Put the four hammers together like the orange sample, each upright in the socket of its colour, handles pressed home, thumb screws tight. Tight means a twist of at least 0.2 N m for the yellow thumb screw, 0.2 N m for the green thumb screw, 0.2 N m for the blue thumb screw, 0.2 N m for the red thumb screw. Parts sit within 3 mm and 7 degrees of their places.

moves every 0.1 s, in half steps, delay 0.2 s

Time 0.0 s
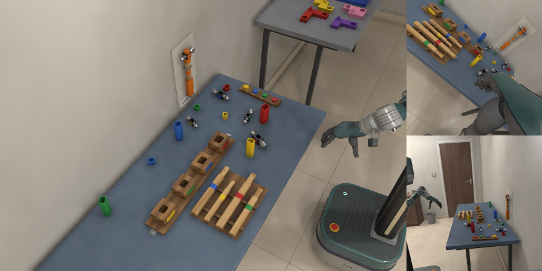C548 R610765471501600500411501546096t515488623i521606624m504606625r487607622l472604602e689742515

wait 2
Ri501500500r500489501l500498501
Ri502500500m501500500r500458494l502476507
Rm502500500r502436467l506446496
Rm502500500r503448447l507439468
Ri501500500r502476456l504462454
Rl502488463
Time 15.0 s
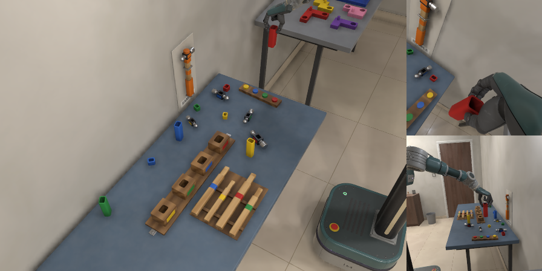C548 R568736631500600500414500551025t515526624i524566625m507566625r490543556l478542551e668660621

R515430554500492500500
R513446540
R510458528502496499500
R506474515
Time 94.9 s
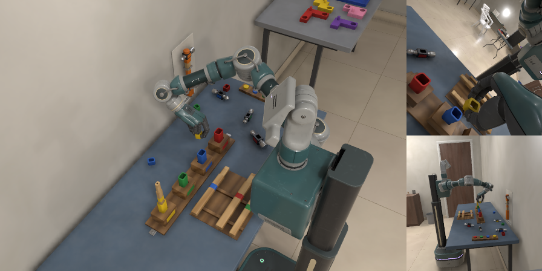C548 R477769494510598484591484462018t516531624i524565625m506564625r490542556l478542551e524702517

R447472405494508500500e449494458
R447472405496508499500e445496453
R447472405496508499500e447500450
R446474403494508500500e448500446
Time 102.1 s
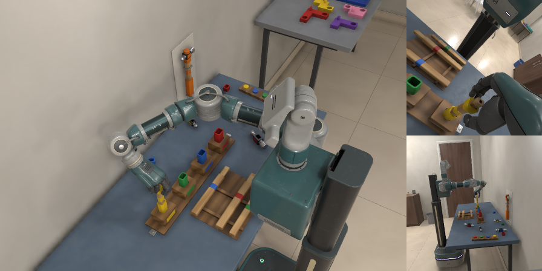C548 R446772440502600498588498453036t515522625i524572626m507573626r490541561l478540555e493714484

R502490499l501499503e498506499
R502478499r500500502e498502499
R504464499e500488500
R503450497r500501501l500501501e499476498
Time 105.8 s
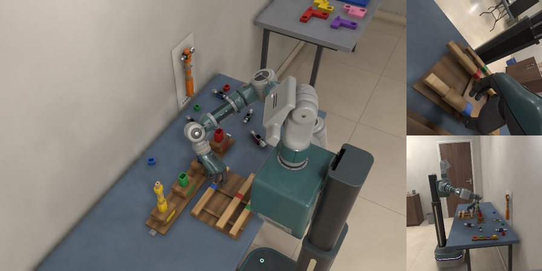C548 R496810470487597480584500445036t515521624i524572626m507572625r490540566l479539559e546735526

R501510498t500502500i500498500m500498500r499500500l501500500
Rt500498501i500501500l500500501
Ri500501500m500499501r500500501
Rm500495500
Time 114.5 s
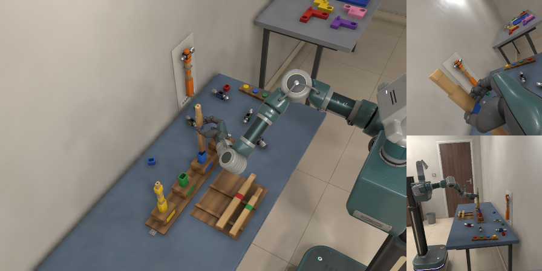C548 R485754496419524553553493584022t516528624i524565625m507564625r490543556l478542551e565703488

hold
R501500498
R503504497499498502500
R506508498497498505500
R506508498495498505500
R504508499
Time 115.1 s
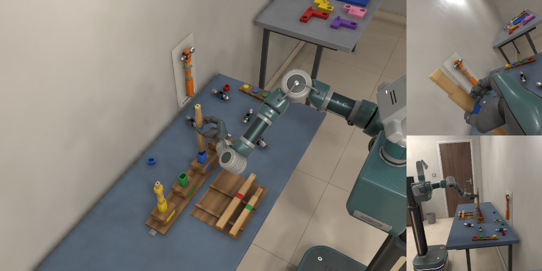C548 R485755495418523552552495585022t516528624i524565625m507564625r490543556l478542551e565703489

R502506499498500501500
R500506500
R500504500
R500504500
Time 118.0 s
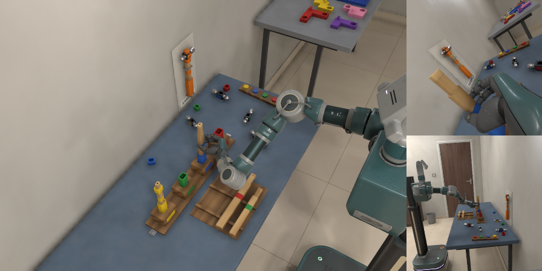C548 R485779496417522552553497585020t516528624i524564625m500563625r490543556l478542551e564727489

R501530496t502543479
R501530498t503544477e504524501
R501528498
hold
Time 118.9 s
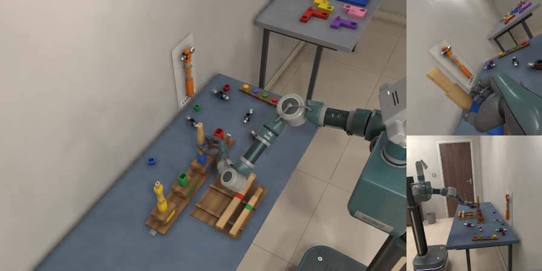C548 R485781496417521552552495585021t522528624i524565625m502563625r490543556l478542551e565730489

R545490469490510488500t500499500i500502500m499502500e496472501
R556490462482520480500i500500499m499500500e496474499
R555498460473536470500t497496500i500505500m501505500r500499502l500499501
R550506463468548465500t495492500i500509501m502509500r500498506l501498505e484490471
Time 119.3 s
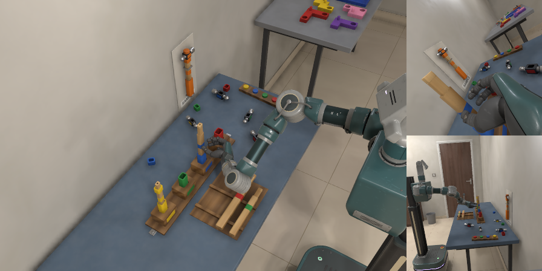C548 R493780491423531556558497582025t522526624i524566625m500565626r490543556l478542551e565725489

R546512464461552465500t495493500i500507501m504509500r500499504l500499503e473472456
R542508463458554468500t496496500r500497504l501499505e475460455
R539508462455554471500m504502500r500498504l500499504e482472464
R535510461452554476500t498500500e489486474
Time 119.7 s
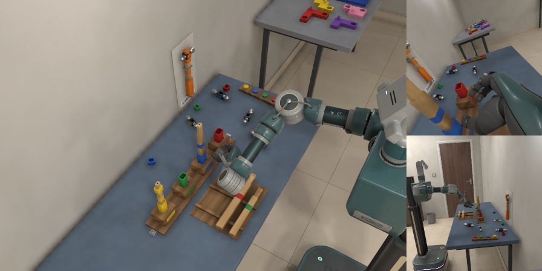C548 R505783484456562566582498557040t517519624i524574626m503574626r490541561l478540555e561720482

R531508460450554483500l500499502e491490482
R526506458449554487500r500500502l501500501e495498491
R521508455448554492500e500508500
R518510453447554496500r500501501e506522515
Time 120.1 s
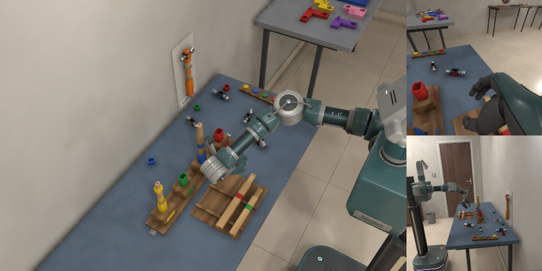C548 R512786475490586550598499522040t515519624i524574625m506574626r490539564l478539559e559718479

R514514454449554502500r500501501e514534529
R512520455448554506500e525544545
R513528457449554512500
R516536462452552515500
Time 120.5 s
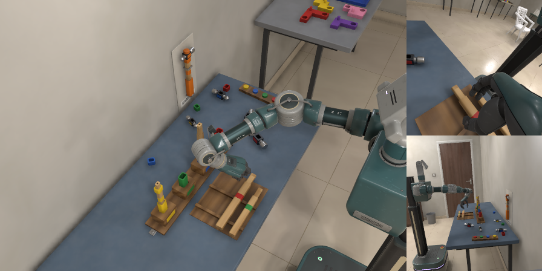C548 R516789464503599515598500482040t515519624i524574625m506574626r490540566l479539559e562724485

R516542469457546518500
R514542477464540518500
R511536487477526513500
R505528495486512508500
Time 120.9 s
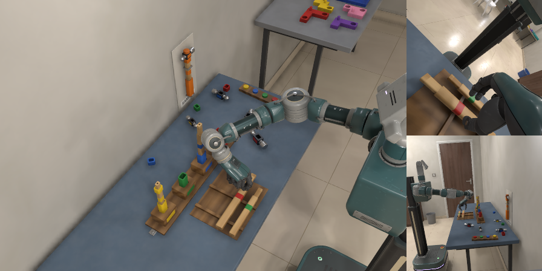C548 R518797457492599485587500450040t515519624i524574625m506574626r490540566l479539559e573734499

R501516496
hold
Ri499500500
hold
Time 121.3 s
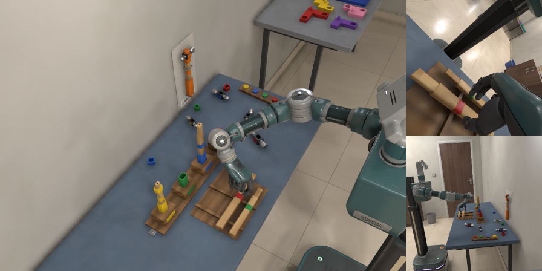C548 R519801456487597480584500446040t515519624i524574625m506574626r490540566l479539559e576737502

R501502498
R503516495
R505532495
R505544495
R503548495501502502500t500503500i500497500m501497500
R503540497t500505499i500498499m501497499
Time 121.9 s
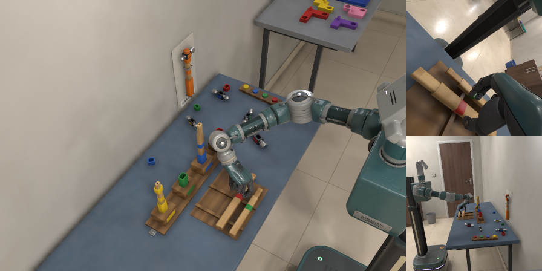C548 R519807455487597480584500446040t515519624i523574625m506574626r490540566l479539559e576740501

R502526499t501513498i500494499m500494498r500500498l500500498
R499512498t500502500i500499500m500498500r499500500l500500501
Rt500507499i500496500m500496499r500500499l500500499
R501500498t499495501i500502501m500502501r500500501l500500501
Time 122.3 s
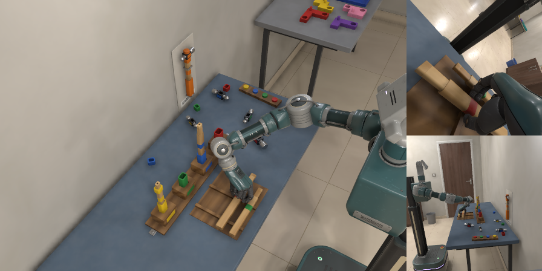C548 R519813455486597480583500445028t516527623i523570625m506570624r490540565l479539558e576743499

Rt499497501i500499501m500498501
Rt500503500i500498500m500498500
Rt501517496i499491498m500492498r500500498l500500498
Rt503528491i499486496m499487495r500500497l501500497
Rt503527491i499486496m499486495
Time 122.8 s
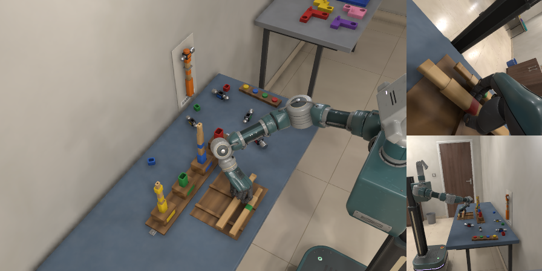C548 R519813455486597480583500445026t515527624i523568625m506568625r490540565l479539559e576743499

Ri499485496m499486495r500500497l501501498
Rr500500497l501500498
Ri498486496l500500498
Rt502527490r500500497l500500498
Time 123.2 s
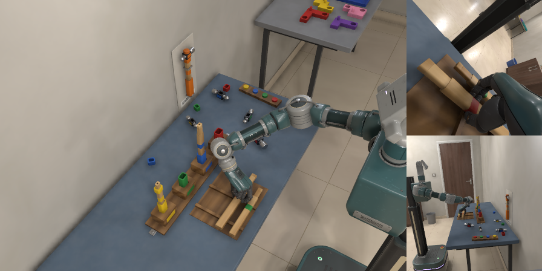C548 R519813455486597480583500445024t515528624i524567625m506567625r490540562l479540556e576743499

R501496498
R501484498r500501497l500501498
R500464500501496498500
R497436505512482492500
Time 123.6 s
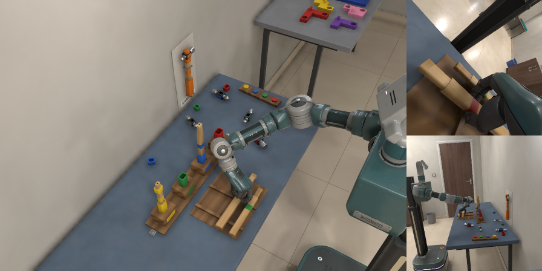C548 R519812455486597480583500445024t515528624i524567625m506567625r490540559l479540553e576743500

R496414514525468487500r499501499l500501498
R491408527537456484500
R489412543543450484500
R486418554546446487500r500501499e455420444
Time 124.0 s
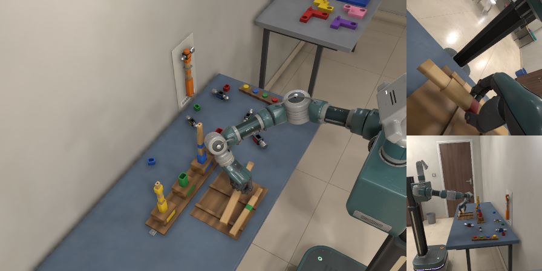C548 R519797459497600493593500463024t515528624i524567625m506567625r490541557l478541551e569732495

R483426559547446491500e465422449
R479434560549446497500e476424457
R477440558548446501500
R473440559549446505500
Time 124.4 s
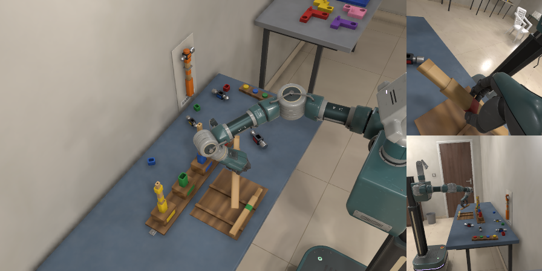C548 R515782473499597526600501502024t515528624i524567625m506567625r490542556l478542551e562715485

R470442558548446509500e504458499
R470444558546446514500e512476522
R469446560545448519500e522474533
R468448565542448524500e528454534
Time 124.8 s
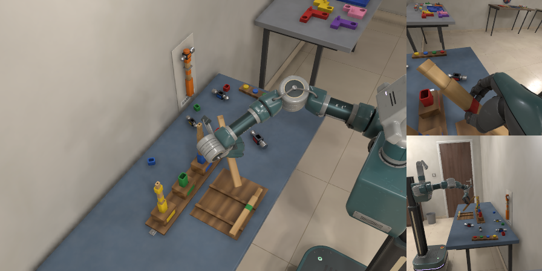C548 R506768488473580554590500545024t515528624i524567625m506567625r490542556l478542551e563706485

R469448569541448528500
R478450577538448531500e548454553
R486452585534450534500e560468568
R504460590531460535500e564476567
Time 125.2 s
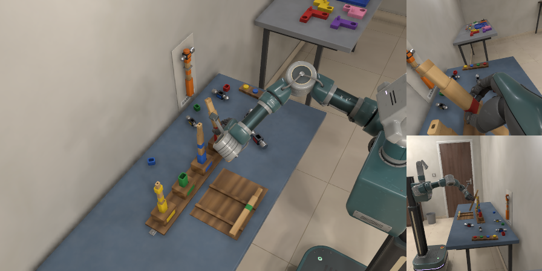C548 R499758502442558557570499571024t515528624i524567625m506567625r490542556l478542551e570696494

R518472588526474534500
R526490572521488530500
R527502551515496523500
R517516524508500512500
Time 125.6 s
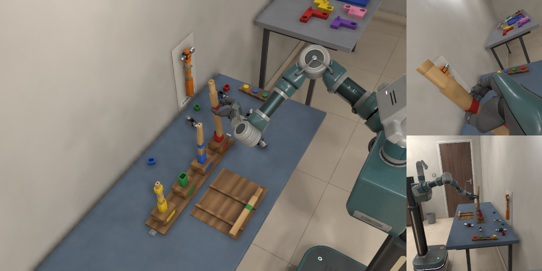C548 R501751520420530552554499584024t514528624i524567625m506567625r490542556l478542551e582692506

R507520509504500505500
hold
hold
hold
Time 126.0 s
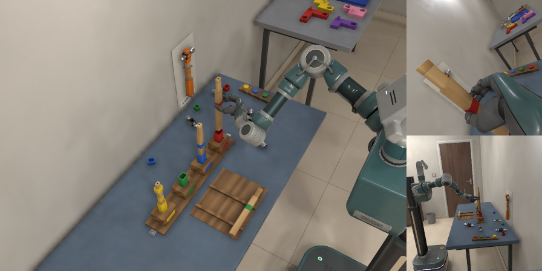C548 R503754524418524552553499585024t514528624i524567625m506567625r490542556l478542551e583695508

R501500498
R501502496498500501500
R503504495
R503504495498498501500
R503506497498498501500
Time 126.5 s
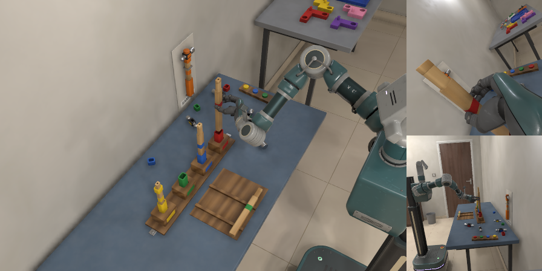C548 R503754523418524552553500585024t514528624i524567625m506567625r490542556l478542551e583695509

R501506498
R502504499t504526490r500501500
R500504500
R500504500
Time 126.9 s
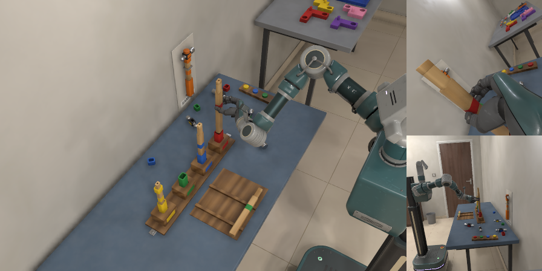C548 R503756523417525551552501585024t514528624i524567625m506567625r490542556l478542551e584696509

R498504501
R500504500
R499506498
R501506498
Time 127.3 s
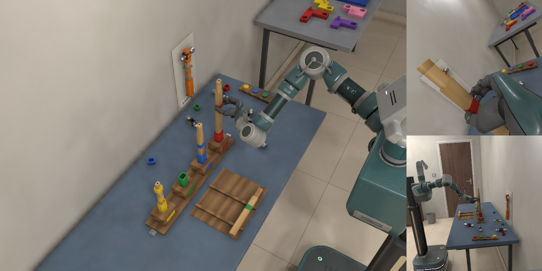C548 R503757524417524551552501585024t515528624i524567625m506567625r490543556l478542551e583697509

R501504496
R501504496
R501506496
R501508498
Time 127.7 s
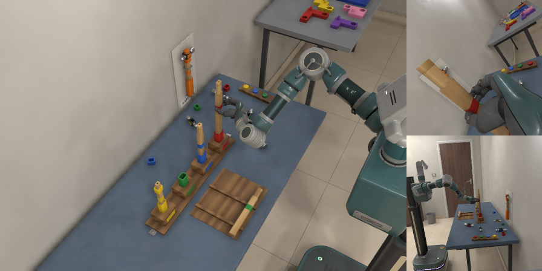C548 R503758524417525551552501585024t515528624i524567625m506567625r490543556l478542551e583698509

hold
hold
R501498496
hold
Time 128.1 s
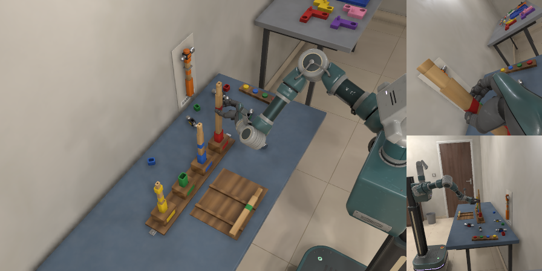C548 R503760524417525551552501585024t515528624i524567625m506567625r490543556l478542551e583699509

hold
hold
R499512498t505537483i497480493m499481491
R499526498t506541480i497478492m499479490
R501542496t506542479i497476491m499477489
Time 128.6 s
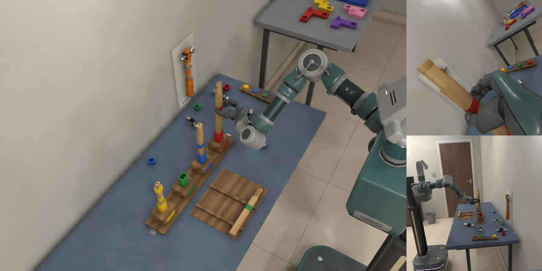C548 R503761524417524551552501585024t515528624i523567625m506567625r490543556l478542551e582700509

R501550496
R501554498t507542479
R499552498
R501544496
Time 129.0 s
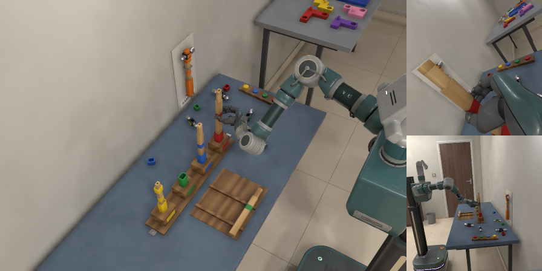C548 R503771524417524551552500585023t514528624i522566625m503566625r490543556l478542551e580707508

R501536496e487522491
R501528496e492514494
R501522496
R501522496
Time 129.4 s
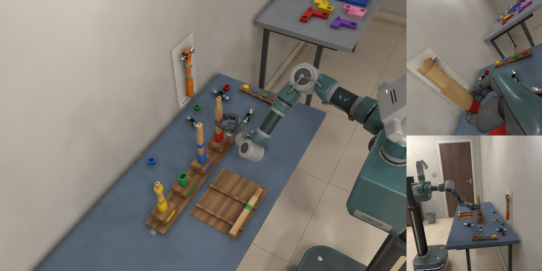C548 R503779524417523551553500585023t515528624i522566625m503566625r490543556l478542551e577712506

R501528496
R501530496t504543478
R501530496
hold
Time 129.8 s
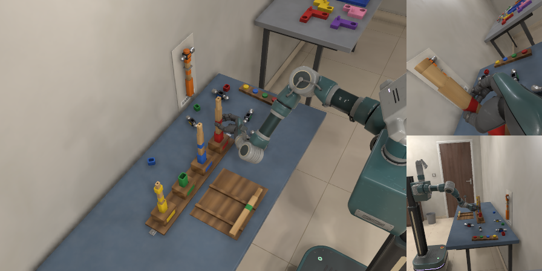C548 R503780524417522552553499585023t519528624i523566625m503566625r490543556l478542551e576714506

Rt502543478i498477491m502478490
hold
hold
R501508498498500499500t499534485i496483494m498483493
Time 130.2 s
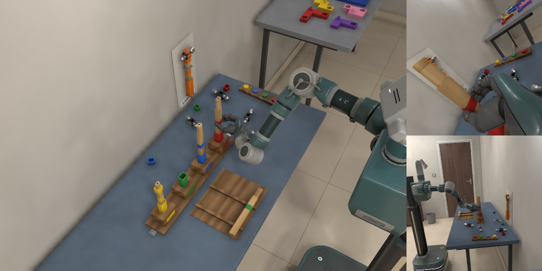C548 R503781524417522551553500585023t523528624i527566625m508566625r490543556l478542551e576715506

R503498495500500500500t498512497i497494499m498494498
R512494490t499500500i499501500m499500500
R526490482t499499500i500501500m499501500
R543478469497500497500t500499500i500502500m499501500
